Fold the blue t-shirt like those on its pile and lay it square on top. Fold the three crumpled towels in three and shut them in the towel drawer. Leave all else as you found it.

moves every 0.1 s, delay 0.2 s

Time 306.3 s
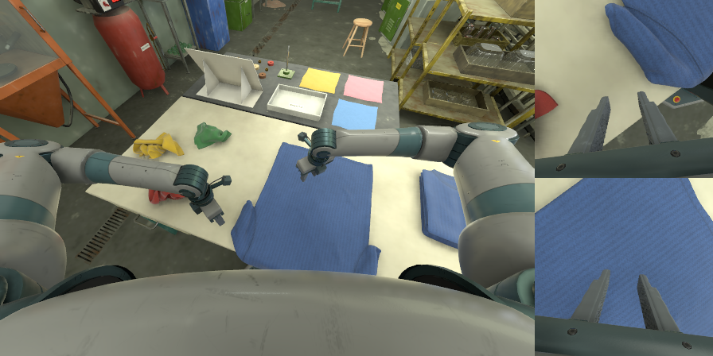C558 R541663351505598519591487539044e618578315 L451666305503600498563496423044e366581307 E500558

R486500535504519501500e473504514 L510501494500488500500e508507505
R485501538504517501500e471504515 L510501494500488500500
R483503541504516501500e467504516 L510501493500488500500
R482506544504515501500e464507515 L510502494499488499500
R480508548505515501500e460508515 L510502494499488499500
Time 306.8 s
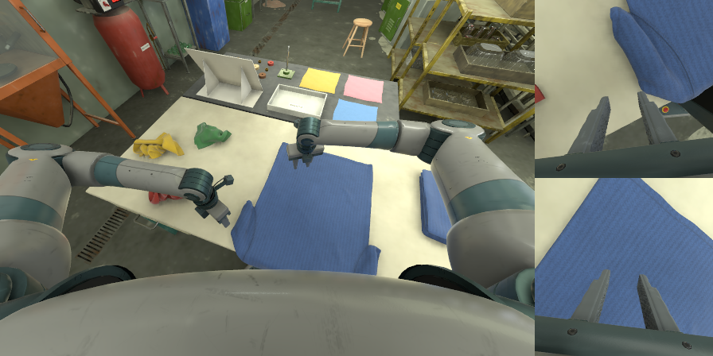C558 R535663366509597522599488511044e607581321 L455667302504600498576495435044e369585308 E500558

R479509551505515502500e455510515 L510502494499489499500
R478511555505516502500e450509515 L510502493500489500500
R478512557504515501500e444508514 L510501494500488500503
R477513559504515501500e437507513 L510501494500488500500
R478512558504515501500e432506510 L510501494499488499500
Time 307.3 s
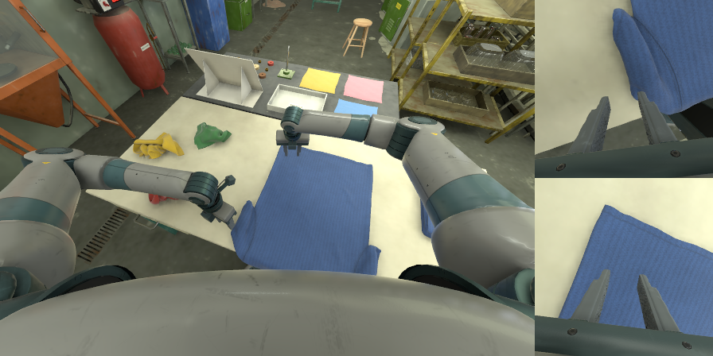C558 R527667387513596524599490487044e590584328 L459669300505600497586494449044e372589308 E500558

R481510549504513501500e436505507 L508501495500490499500
R486507537504509501500e448503504 L506501496500493499500
R492504522 L504501496500496500500
R497501510503502500500
hold
